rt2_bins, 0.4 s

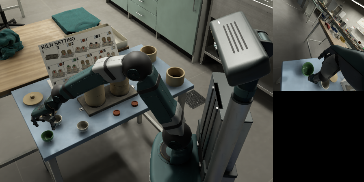R 634 -71 97, 0 0 -100, 99 -15 0, 44, tips 15 6 124, 15 87 125, 6 43 74. Base. Camera 156 680 1006, 7 -75 -66, -100 -9 0

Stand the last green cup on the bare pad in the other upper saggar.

0 129 129 116 128 128 129 138 128 128 128 128 128 128 128 128 128 128 128 128
